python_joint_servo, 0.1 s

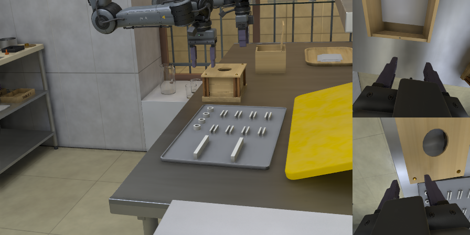R joints 1 -10 -3 97 -50 -103 -43, 407 -108 139, 0 0 -100, 99 11 0, 58. L joints 8 -5 23 92 -51 -99 33, 454 305 133, 3 0 -100, 10 -100 0, 61. Torso joints 658. Base. Camera 936 -1632 523, -37 86 -34, 93 37 -7
right.servo_j([0.019, -0.180, -0.055, 1.690, -0.875, -1.803, -0.758])
right.gripper.move(0.058)
left.servo_j([0.143, -0.083, 0.406, 1.606, -0.886, -1.729, 0.578])
left.gripper.move(0.061)
torso.move(0.658)
base.move(0.000, 0.000, 0.000)

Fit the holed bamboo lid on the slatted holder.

right.servo_j([-0.012, -0.192, 0.077, 1.752, -0.899, -1.819, -0.877])
left.servo_j([0.143, -0.082, 0.405, 1.606, -0.886, -1.729, 0.579])
